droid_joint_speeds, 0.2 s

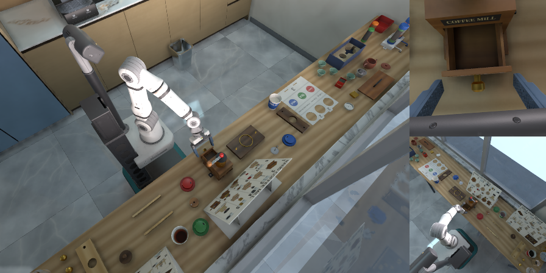R joints 57 -2 140 -33 23 -120, 226 -348 40, 2 -43 -90, -100 -3 -1, 102. Torso joints 301. Base. Camera -147 -802 1212, 32 39 -87, 78 -62 1

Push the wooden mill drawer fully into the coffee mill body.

[-0.02, -0.01, 0.01, -0.02, 0.00, 0.03, 0.07, 0.000, 0.000, 0.000, 0.00]
